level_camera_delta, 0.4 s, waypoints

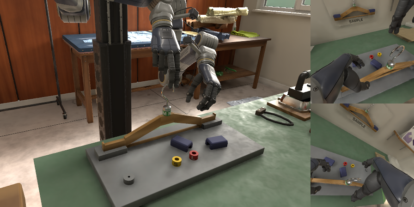R 48 221 670, 0 100 0, 18 0 -98, 96, tips 15 -12 123, 23 105 125, 6 101 126, -10 40 66, -22 39 59. L 144 327 726, -44 86 -26, -50 1 87, 51, tips 15 -14 124, 23 -80 125, 6 -79 125, -10 -40 66, -21 -39 60. Base. Camera 455, 1 42 91, 100 -3 0

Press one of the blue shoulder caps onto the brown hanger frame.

R500499499500497500496t500511501i501494501m501499499r500500499l500500500 L504499502501500498499t500499500i500501500m500500500r500500500l500500499 B500500500
